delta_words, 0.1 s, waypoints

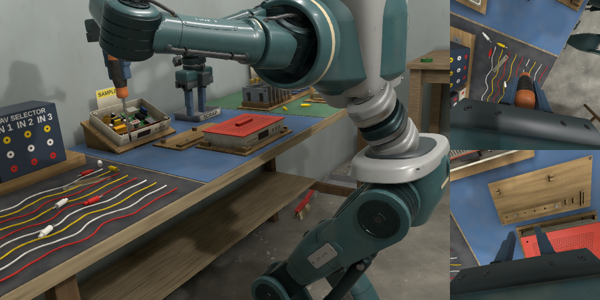R -107 278 1234, -6 100 4, 61 0 79, 40. L -244 121 964, 2 100 0, 86 -1 -51, 29. Base. Camera 376, -3 31 95, 100 8 0

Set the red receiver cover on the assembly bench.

R right 49 up 2 away 1 tipaway 0 open 29 L up 1 tipaway 0 close 29
